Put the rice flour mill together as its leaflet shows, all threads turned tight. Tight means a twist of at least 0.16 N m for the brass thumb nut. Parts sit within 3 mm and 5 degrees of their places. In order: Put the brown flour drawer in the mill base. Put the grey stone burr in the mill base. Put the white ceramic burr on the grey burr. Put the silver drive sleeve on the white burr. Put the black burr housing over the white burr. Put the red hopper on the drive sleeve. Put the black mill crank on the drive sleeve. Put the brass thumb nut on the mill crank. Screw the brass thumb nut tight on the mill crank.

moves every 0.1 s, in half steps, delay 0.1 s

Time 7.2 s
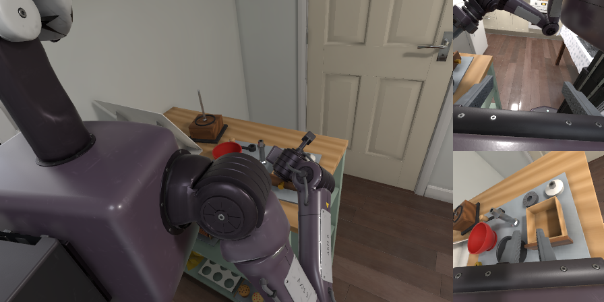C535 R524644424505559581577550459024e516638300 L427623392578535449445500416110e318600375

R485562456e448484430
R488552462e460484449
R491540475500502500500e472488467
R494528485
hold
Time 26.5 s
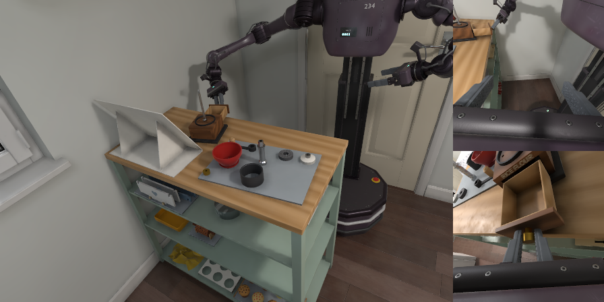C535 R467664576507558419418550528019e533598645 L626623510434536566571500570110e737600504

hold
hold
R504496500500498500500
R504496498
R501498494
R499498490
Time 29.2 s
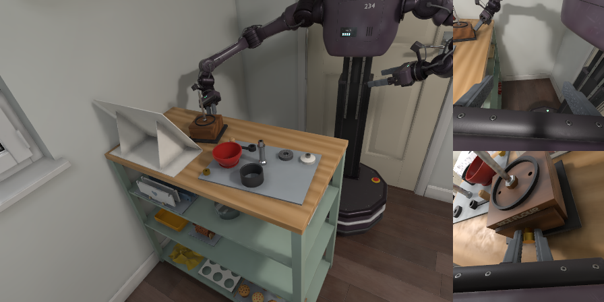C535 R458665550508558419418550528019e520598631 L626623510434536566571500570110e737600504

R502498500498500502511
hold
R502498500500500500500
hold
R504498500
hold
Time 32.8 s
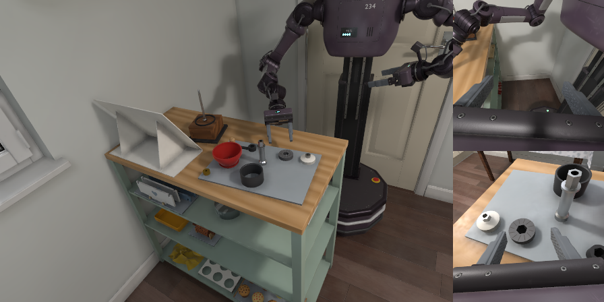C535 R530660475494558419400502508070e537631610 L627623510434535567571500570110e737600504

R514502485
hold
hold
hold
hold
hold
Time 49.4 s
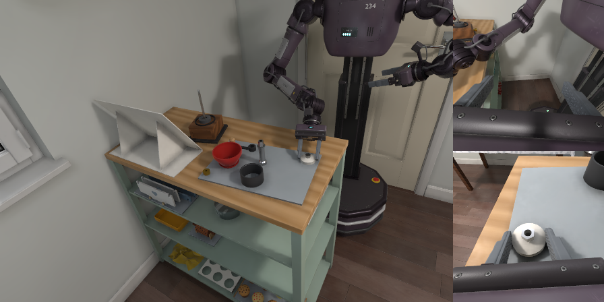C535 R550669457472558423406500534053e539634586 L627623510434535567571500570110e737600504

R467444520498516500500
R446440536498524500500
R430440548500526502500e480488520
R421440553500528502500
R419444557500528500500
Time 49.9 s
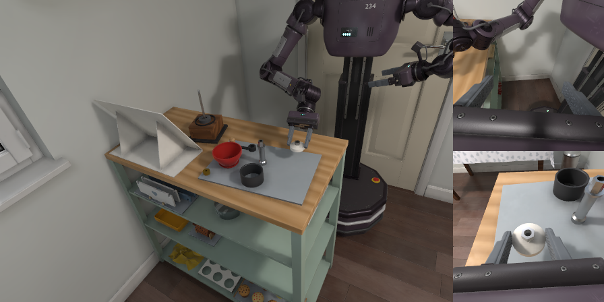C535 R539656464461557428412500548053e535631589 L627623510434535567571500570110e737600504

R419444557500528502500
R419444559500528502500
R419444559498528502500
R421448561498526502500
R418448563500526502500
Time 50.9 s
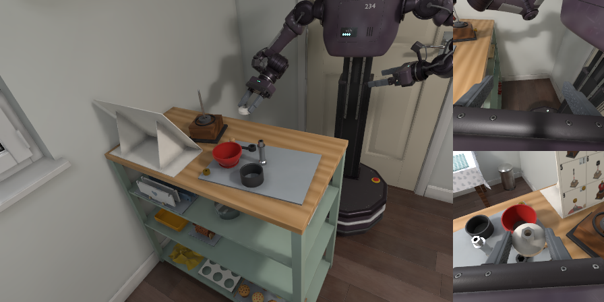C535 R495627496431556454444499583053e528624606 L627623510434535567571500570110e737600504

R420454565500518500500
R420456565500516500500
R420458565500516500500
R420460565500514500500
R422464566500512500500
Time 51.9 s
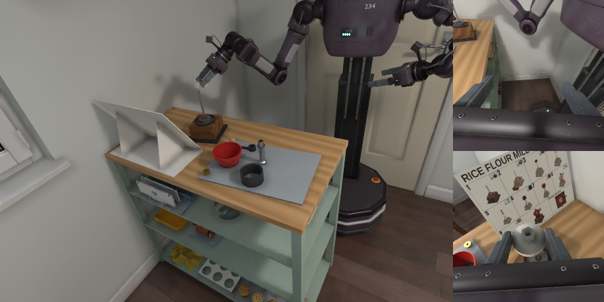C535 R453609529423557472466500594053e543637593 L626623510434536566571500570110e737600504

R490524513e502502514
R500518504e505502511
Re499500506
hold
hold
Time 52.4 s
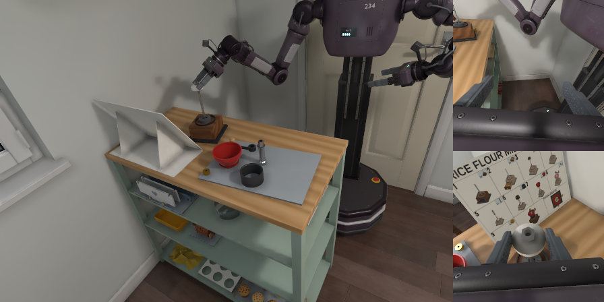C535 R450613531423558473467500594053e544637595 L626623510434536566571500570110e737600504

hold
hold
hold
R504498502
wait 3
R502500500
R504502500
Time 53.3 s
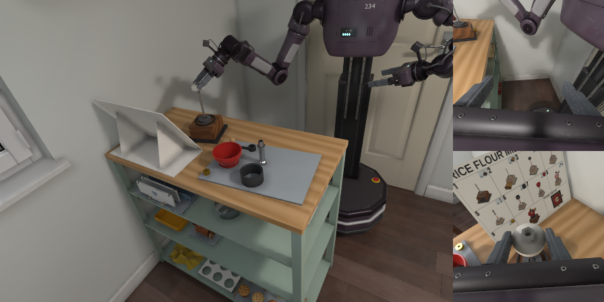C535 R450613531423557473467500594053e544637595 L626623510434536567571500570110e737600504

R504510502
R502516502
R502524502
R502530502
R502538502e509502525
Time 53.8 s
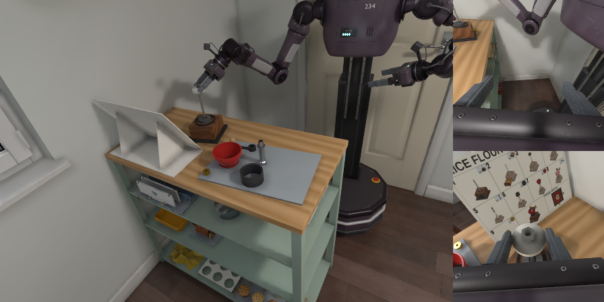C535 R450616531423557473467500594053e545637599 L626623510434536567571500570110e737600504

R502546502
R502552502
R502556502
R502558502
R502556502e505496527
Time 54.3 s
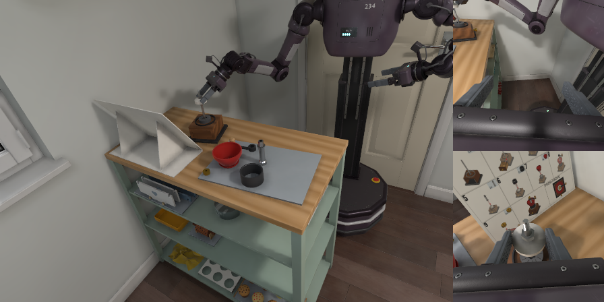C535 R450630531423558473467500594053e547637607 L626623510434536567571500570110e737600504

R502558502e505496523
R504556502e504494521
R502546502e500496514
R502534502
R504520502
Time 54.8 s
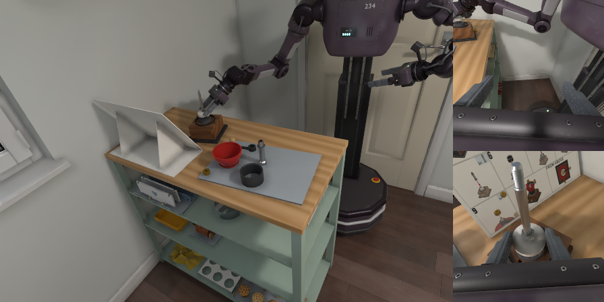C535 R450646531423558473467500594053e549636614 L626623510434536566571500570110e737600504

R502512502
hold
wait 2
R502500502500500500510
R502498502
hold
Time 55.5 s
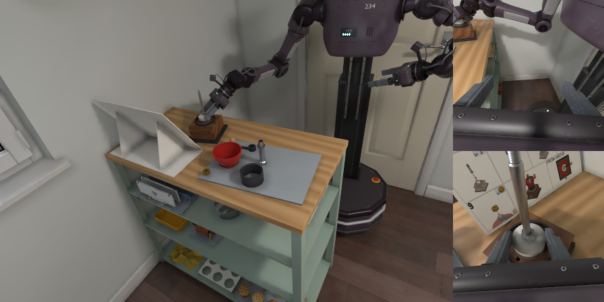C535 R450649531423557473467500594052e549636615 L626623510434536567571500570110e737600504

hold
hold
hold
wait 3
R515484506
R531472512
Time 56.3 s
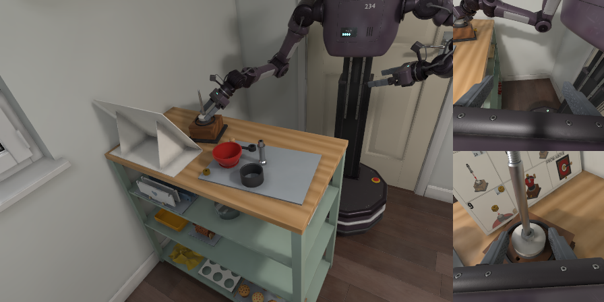C535 R450649531423557473467500594062e549636615 L626623510434536567571500570110e737600504

R546472517
R554478520
R547484511
R534492498500496500497
R533498474500490500500e506502499
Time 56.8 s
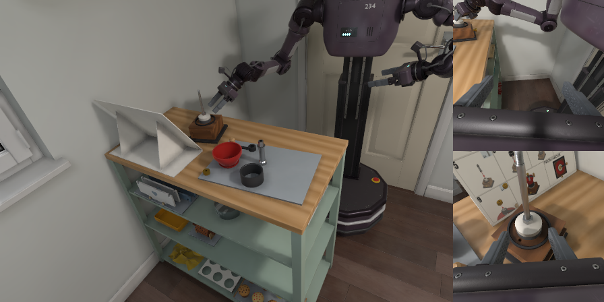C535 R462643535423557473467500594062e553635623 L627623510434536567571500570110e737600504

R540502450500484500500e501504490
R550502431500478500500e494504485
R560504418500472502495e492506481
R564506413498470502500
R564506413498468500497
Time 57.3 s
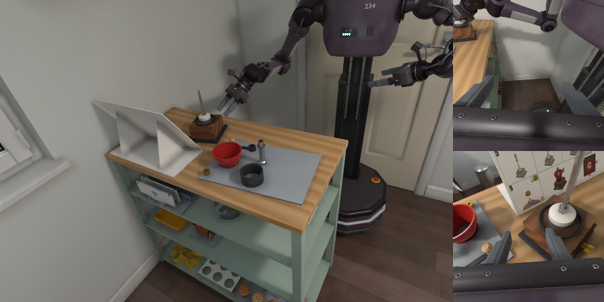C535 R474644520428557460451499587054e552635620 L626623510434536566571500570110e737600504

R564508413498468500500
R566510413500468500497e505516460
R566512415500466500500
R568510415500466498497
R568510415500466498500
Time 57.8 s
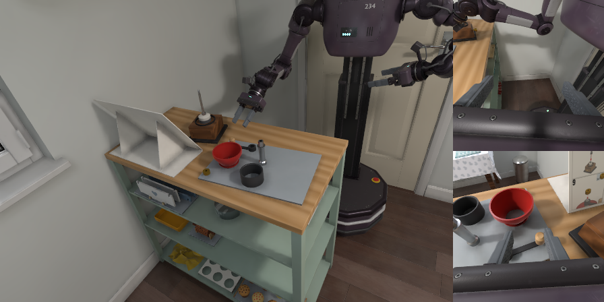C535 R490646498441557442430500571048e552638611 L626623510434536566571500570110e737600504

R568508419500468500500e504512446
R563508427500472500500e506510448
R553506438500476498500
R540504452500482498500
R524504468500488500500
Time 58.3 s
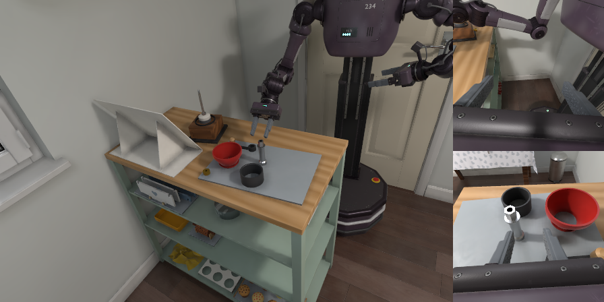C535 R509649474462558428411500546045e553641598 L627623510434535567571500570110e737600504

R510502485
hold
hold
hold
hold
hold
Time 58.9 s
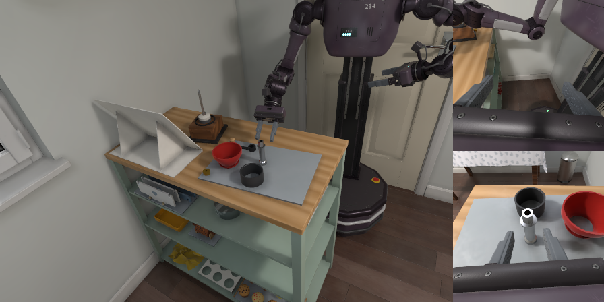C535 R513650469466558426409500542045e552641595 L627623510434535567571500570110e737600504

R500500504
R498500504
hold
R500500502
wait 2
R495510491500498500500
R490520481e484492484
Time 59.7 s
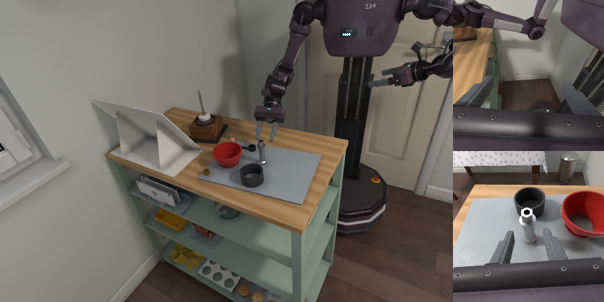C535 R512650470466558426409500542045e552641595 L627623510434535567571500570110e737600504

R487526474e472488483
R485528474e476490481
R486524478
R492518483
R497510492
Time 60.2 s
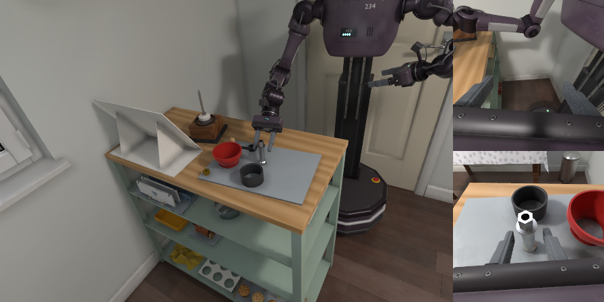C535 R509657463467558426409500541045e547639591 L626623510434535567571500570110e737600504

hold
hold
R500498502500500500460
R500498502500500500460
R500498502500500500460
R502498502500500500460
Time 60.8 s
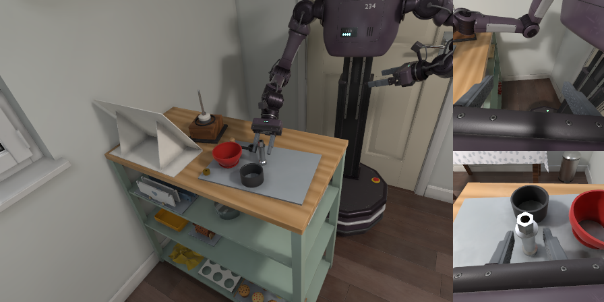C535 R508659461467558426409500541040e547638590 L627623510434535567571500570110e737600504

hold
hold
hold
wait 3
R500480504
R500460504
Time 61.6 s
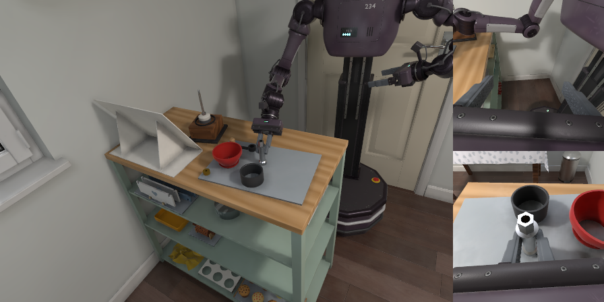C535 R509659461467558426409500541021e547638590 L627623510434535567571500570110e737600504

R497448506500502500500
R493446509500506502500e501500488
R479446526500514504500e496498500
R465448546501522506500
R451446561501528506500
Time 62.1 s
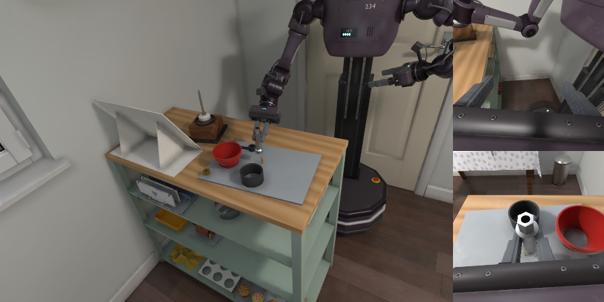C535 R506646464462557428411498546021e546638589 L627623510434535567571500570110e737600504

R444442568501532508500
R441438572501534508500
R442438570499536506500
R442436568498534504500
R444436568498532504500
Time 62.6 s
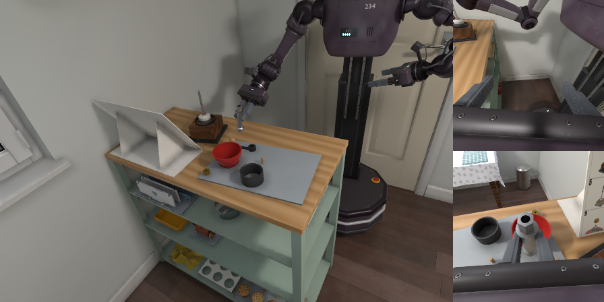C535 R490629483437554445431493572021e536632597 L626623510434535567571500570110e737600504

R444436570498532502500
R444438570496530500500
R444442570496526498500
R443448572496524498500
R443450574496524498500
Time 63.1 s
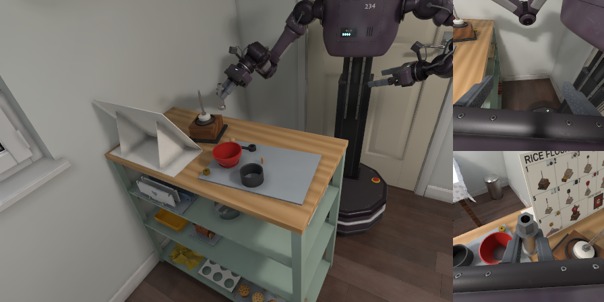C535 R476614500425553461451495587021e532629599 L626623510434535567571500570110e737600504

R441454574498522496500
R441460576498518496500
R441466576498516496500
R445472572498514496500
R452478565498512496500
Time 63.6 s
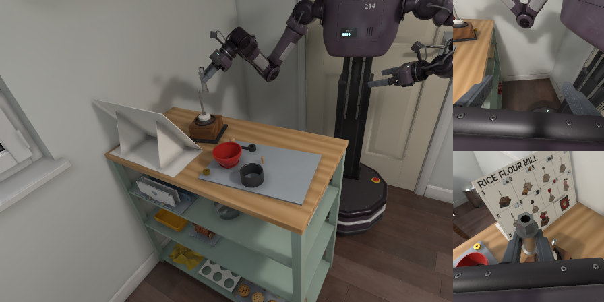C535 R459603520421556474468499595021e534631596 L626623510434536567571500570110e737600504

R464486550500508498500
R476492535500506498500
R488506519
R497516508
R502512502
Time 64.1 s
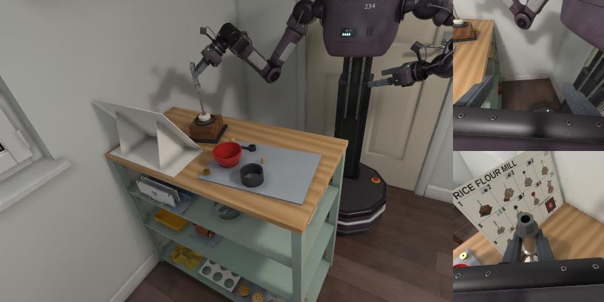C535 R450601531421558479474500597021e535631593 L626623510434536567571500570110e737600504

R502500502500500502500
hold
hold
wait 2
R504498500
hold
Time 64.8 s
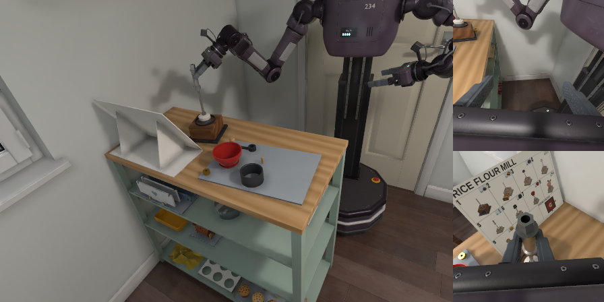C535 R450602531421558479474500597021e535632594 L626623510434536567571500570110e737600504

R504498502
hold
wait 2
R504500500
R504502500
R502508502
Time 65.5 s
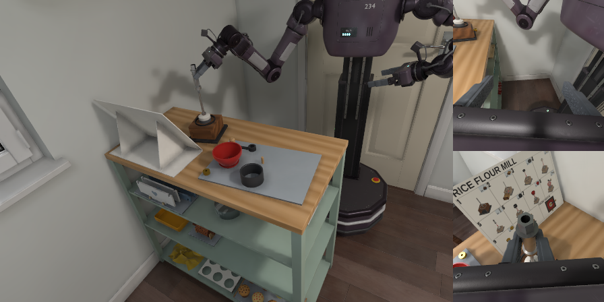C535 R450603531421558479474500597021e535632595 L626623510434536567571500570110e737600504

R502516502
R502526502
R502530502
R502538502
R502544502
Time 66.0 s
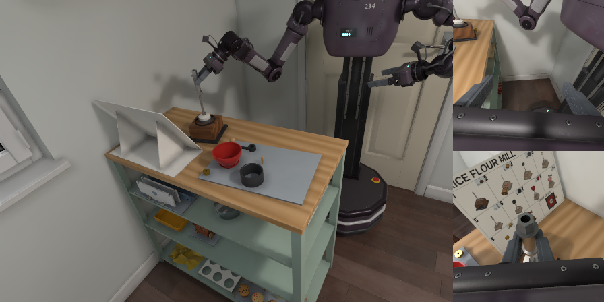C535 R450609531421558479474500597021e537633598 L626623510434536567571500570110e737600504

R502552502
R502556502
R502558502e515504528
R502556502e513502524
R504546502e508498521
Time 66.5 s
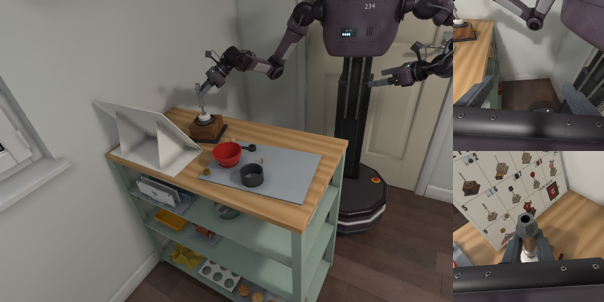C535 R450625531421558479474500597021e541634607 L626623510434536566571500570110e737600504

R502532502e502496516
R502522502e501498510
R502518502e499498508
R502514502e499500506
R502510500e500500504
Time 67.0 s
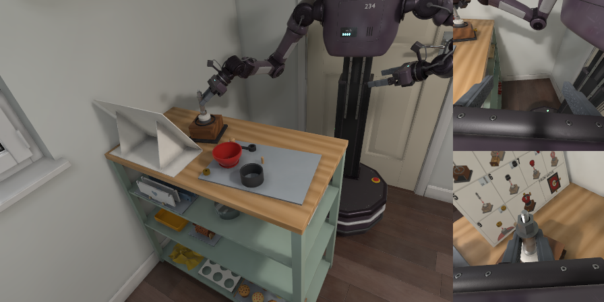C535 R450633531421558479474500597021e543634611 L626623510434536566571500570110e737600504

R502504500
hold
R502502502
hold
R502502502500498500515
R502500502
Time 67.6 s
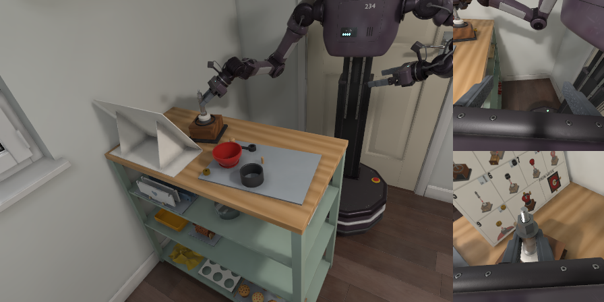C535 R450634531421557479474500597021e543634612 L626623510434536566571500570110e737600504

hold
hold
R502498502
hold
hold
hold
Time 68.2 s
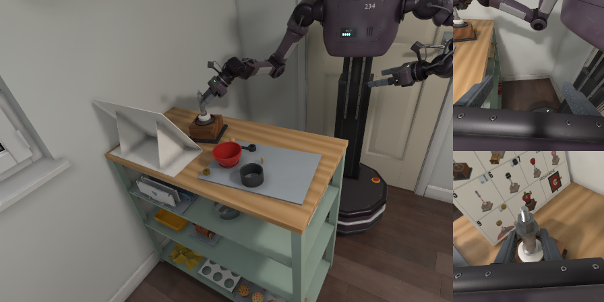C535 R450634531421557479474500596036e543634612 L626623510434536566571500570110e737600504

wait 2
R516484504
R533470510500502500500
R547470513
R553476512500500500503
R543488497500498500500
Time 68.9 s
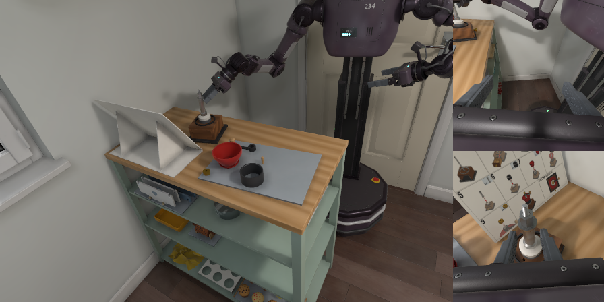C535 R456630533421557479475500597036e544633615 L626623510434536567571500570110e737600504

R531500477500496500510
R530510447502492498500
R537516424502490498514
R542518410500488500500
R545520405500484500508
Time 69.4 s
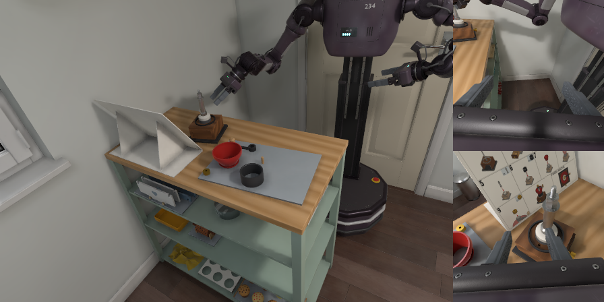C535 R467630522422558476469499595056e537629616 L626623510434536566571500570110e737600504

R545522403500482500500
R545526403500480500509
R544528400500476500500
R542528398498472500509e507518436
R544526396498468500500e519524438
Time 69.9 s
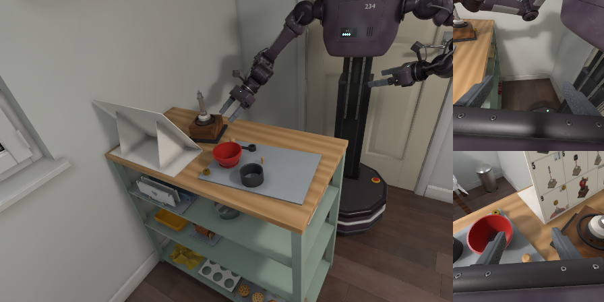C535 R478637496427558464454498589073e528625604 L626623510434536567571500570110e737600504

R544524396498466502508e521522438
R546520397496470502500
R548520397496472500507
R548518397498476498500
R548520401498480498500
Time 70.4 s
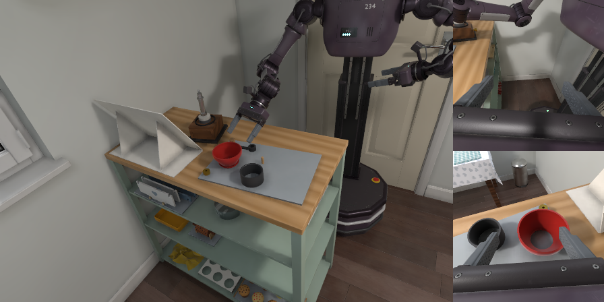C535 R490644467439557444432499573097e532629587 L627623510434536566571500570110e737600504

R542526410498482498500e522498428
R533530423500484498500e525498436
R520530446500486500500
R512526469498490500500
R506516487498494498500
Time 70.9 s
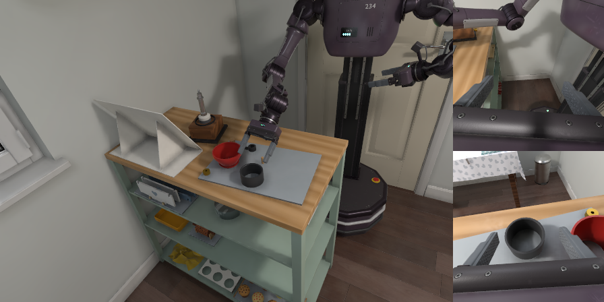C535 R499652445449558436422499562097e537628571 L627623510434535567571500570110e737600504

hold
R500498502
hold
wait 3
R498498504
hold
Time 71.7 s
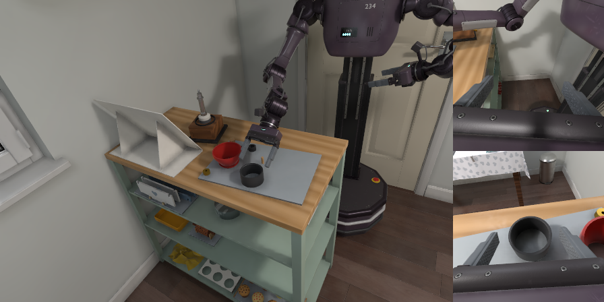C535 R500654443451558435420500560097e537628569 L627623510434535567571500570110e737600504

hold
hold
R496514498
R491528491
R489534489
